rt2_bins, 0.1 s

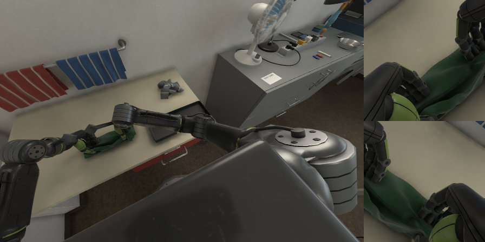R 443 117 817, -17 20 -96, 97 20 -13, 24, tips 15 28 124, 21 67 125, 4 67 125, -12 62 122, -27 63 109. L 438 242 820, -17 -19 -97, -97 20 13, 31, tips 15 -24 125, 21 -70 125, 4 -70 125, -13 -70 122, -28 -73 109. Base. Head -26 57. Camera 85 -28 1348, 48 -24 -84, -44 -90 0

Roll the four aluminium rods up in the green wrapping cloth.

0 124 128 129 128 128 128 191 128 128 128 128 128 128 128 128 128 128 128 128 128 128 128 124 128 129 128 128 128 171 128 128 128 128 128 128 128 128 128 128 128 128 128 128 128 128 128 128 128 128
